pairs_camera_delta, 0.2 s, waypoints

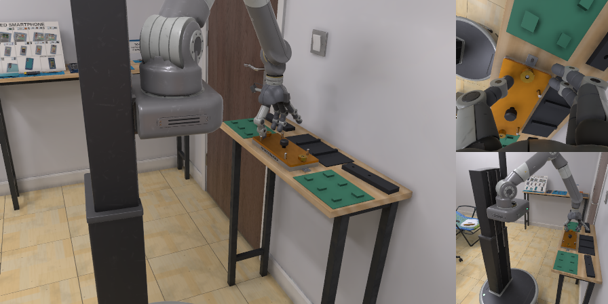R 160 -80 1502, 0 90 43, 71 -30 63, 70, tips 0 -49 174, 30 46 178, 0 45 178, -30 123 158. Base. Camera 1427, 3 -91 -40

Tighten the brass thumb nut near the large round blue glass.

position x=-4 y=+4 z=-6 rotation rx=-0.3 ry=-0.2 rz=+0.1 grip=+23 thumb thumb_x=+0 thumb_y=-22 thumb_z=+0 index index_x=+0 index_y=+0 index_z=+0 middle middle_x=+0 middle_y=+0 middle_z=+0 ring ring_x=+0 ring_y=+0 ring_z=+0 | base forward=+0 left=+0 turn_left=+0.0
